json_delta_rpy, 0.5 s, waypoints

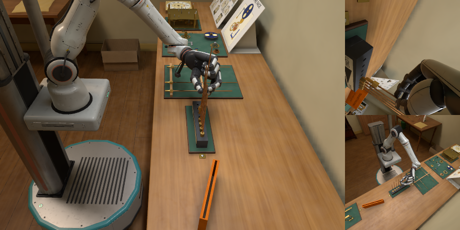R 611 -87 166, -12 -99 -3, 99 -12 -5, 0, tips 21 56 176, 34 75 178, 8 76 177, -15 60 80, -31 60 73. Base. Camera 497 -870 743, 0 74 -67, 100 1 1

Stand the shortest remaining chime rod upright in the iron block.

{"arm": {"position": {"x": -3.7, "y": -2.5, "z": -3.8}, "rotation": {"roll": -2.8, "pitch": -1.7, "yaw": -2.4}, "thumb": {"thumb_x": 1.2, "thumb_y": 11.9, "thumb_z": -3.9}, "index": {"index_x": -1.5, "index_y": -6.1, "index_z": -2.2}, "middle": {"middle_x": -0.3, "middle_y": -4.9, "middle_z": -2.1}, "ring": {"ring_x": -0.3, "ring_y": 0.4, "ring_z": -0.4}, "little": {"little_x": 0.5, "little_y": -0.1, "little_z": 0.0}}, "base": {"forward": 0.1, "left": -0.1, "turn_left": 0.0}}
